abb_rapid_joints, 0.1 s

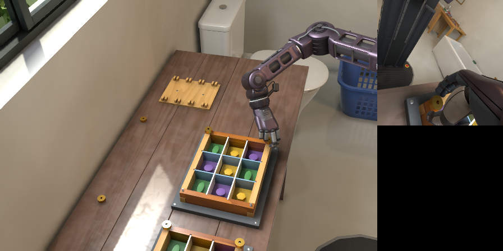R joints 87 35 -102 87 127 -71 -88, 445 -68 77, 0 1 -100, -63 78 0, 36, tips 13 15 105, 20 64 105, 5 64 105, -8 34 56, -18 33 50. Torso joints 651. Base. Camera 308 958 1076, 28 -69 -67, -95 -31 -7
MoveAbsJ [86.9,35.3,-102.5,87.0,126.7,-70.5,-88.5], vmax, fine, tool0;
g_MoveTo 36.0;
Set_thumb [13.0,15.0,104.6];
Set_index [20.1,63.6,105.3];
Set_middle [5.2,63.6,105.2];
Set_ring [-8.3,33.5,55.5];
Set_little [-18.1,32.9,50.3];
Set_torso [650.7];
Set_base [0.0,0.0,0.0];

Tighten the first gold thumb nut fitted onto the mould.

MoveAbsJ [86.8,35.3,-102.5,86.9,126.7,-70.5,-88.6], vmax, fine, tool0;
g_MoveTo 26.2;
Set_thumb [13.0,20.0,104.6];
Set_index [20.1,58.6,105.3];
Set_middle [5.2,58.6,105.2];
Set_little [-17.9,32.9,50.3];
Set_base [0.0,0.1,0.0];
